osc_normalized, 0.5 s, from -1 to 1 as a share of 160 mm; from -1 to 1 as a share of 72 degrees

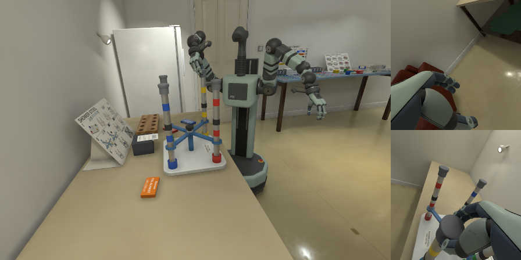R 576 -70 403, -3 40 -91, 100 9 1, 30, tips 13 17 104, 21 60 105, 5 59 105, -9 36 47. L 398 489 166, -1 0 -100, -77 -64 1, 57, tips 13 -4 104, 20 -74 105, 5 -74 105, -8 -34 55. Base. Camera 1512 389 521, -80 -45 -40, -46 88 -5

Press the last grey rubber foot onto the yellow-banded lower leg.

[-0.005, 0.009, -0.075, 0.000, 0.000, 0.000, 0.66, 0.009, 0.127, -0.058, -0.010, -0.069, -0.021, -0.005, -0.064, -0.024, 0.000, 0.000, 0.007, 0.000, 0.002, -0.001, 0.000, 0.000, 0.000, -0.43, 0.000, 0.000, 0.000, 0.000, 0.000, 0.000, 0.000, 0.000, 0.000, 0.000, 0.000, 0.000, 0.000, 0.000, 0.000]
